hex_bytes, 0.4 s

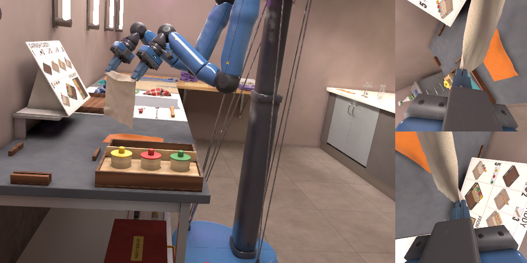R -367 167 1504, -45 80 -41, -59 -60 -53, 2. L -227 167 1348, -45 80 -40, 59 61 53, 2. Base. Camera 1286, 3 26 97, 99 -10 0

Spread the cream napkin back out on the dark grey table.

800800800800800800F8B800800800800800800F7B7E878F621
